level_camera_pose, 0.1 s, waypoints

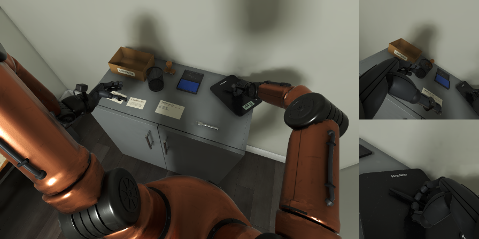R 274 718 583, -36 92 14, 37 0 93, 2, tips 15 26 90, 18 43 92, 6 38 53, -9 36 46. L -204 504 412, 89 36 27, 36 -24 -90, 81, tips 13 10 103, 18 -89 104, 3 -89 105, -11 -90 102. Camera 736, 0 86 51, 100 0 0
R568679396464592514537500593002t500500500i500500500m500500500r500500500 L449626353589536527536476410081t500500500i500500500m500500500r500500500

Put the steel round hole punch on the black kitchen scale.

R568680396463592514536500593000t500502498i499495497
